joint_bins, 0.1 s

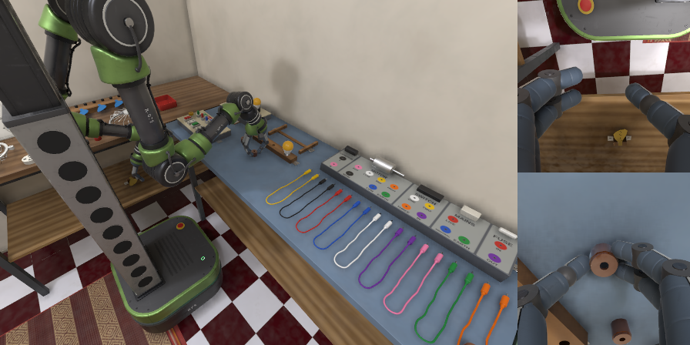R joints -11 -4 115 -17 -80 -151, 480 -172 822, -8 3 -100, -94 34 8, 20, tips 0 -21 145, 12 15 147, -12 17 146. L joints -7 -39 104 0 -104 0, 104 219 619, 0 0 -100, -99 12 0, 40, tips 0 29 145, 12 -28 147, -12 -28 146. Torso joints 596. Base. Camera -31 -824 1413, 48 59 -65, 77 -64 0

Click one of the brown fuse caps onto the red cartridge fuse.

128 128 128 128 128 128 2 128 132 125 128 125 126 128 125 127 128 128 128 128 128 128 81 128 128 128 128 128 128 128 128 128 128 128 128 128
